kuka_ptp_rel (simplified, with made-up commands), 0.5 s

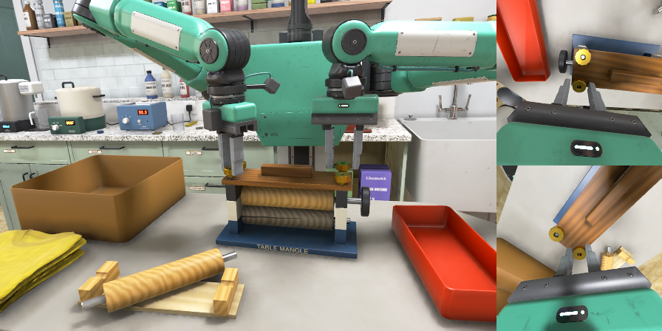R joints 123 29 -120 106 -64 72 109, 541 -114 150, -2 0 -100, 69 72 -1, 25. L joints 98 33 -88 111 -81 94 -111, 510 92 151, -1 0 -100, -17 -99 0, 35. Torso joints 606. Base. Camera 1138 32 334, -94 -18 -29, -17 98 -5

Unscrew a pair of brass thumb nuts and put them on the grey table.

R: PTP_REL {A1 -5.74, A2 2.39, A3 7.39, A4 -0.10, A5 -4.64, A6 5.36, A7 -61.44}
R: GRIP(21.0)
L: PTP_REL {A1 -2.07, A2 0.06, A3 2.43, A4 -0.04, A5 -0.97, A6 1.64, A7 -44.08}
L: GRIP(24.4)
